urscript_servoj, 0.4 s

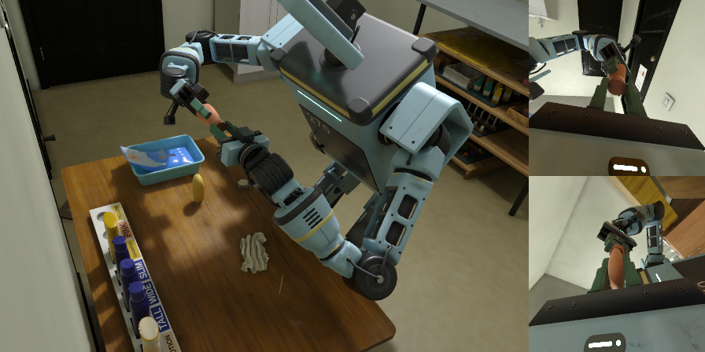R joints 92 68 -63 123 165 -37 45, 428 -118 1011, 1 100 1, -62 2 -78, 22. L joints 74 23 -40 121 91 -45 -32, 428 -62 1011, 0 -100 -1, 100 0 10, 30. Torso joints 322. Base. Camera 899 719 1598, -48 -61 -62, -82 57 7
servoj([1.6029, 1.1823, -1.0969, 2.1471, 2.8773, -0.6541, 0.7876]) # right
rq_move(205) # right
servoj([1.2918, 0.3997, -0.7037, 2.1137, 1.5966, -0.7865, -0.5586]) # left
rq_move(186) # left
set_torso([0.322])
set_base([0.000, 0.000, 0.0000])

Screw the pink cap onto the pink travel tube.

servoj([1.6135, 1.1797, -1.1048, 2.1404, 2.8789, -0.6719, 1.4698]) # right
rq_move(226) # right
servoj([1.2812, 0.3875, -0.6906, 2.1154, 1.5840, -0.7999, -1.3872]) # left
rq_move(254) # left
